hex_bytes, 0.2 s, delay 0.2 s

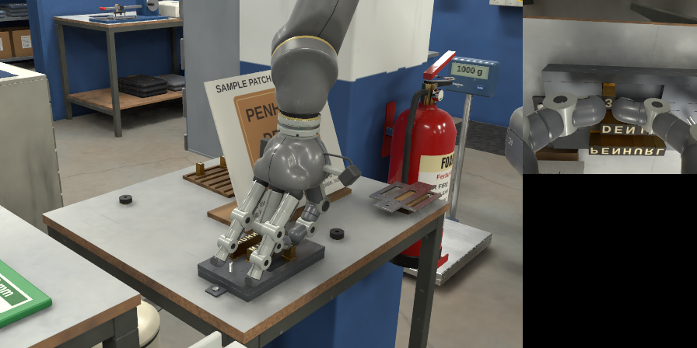R 47 404 772, -4 100 0, -68 -3 -73, 5, tips 0 -16 158, 30 110 168, 0 12 161, -30 117 163. Base. Camera 446, 0 35 94, 100 -1 0

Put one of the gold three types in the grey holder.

800800800800800800F718007DF80D8008008008008338198008187F4800800800
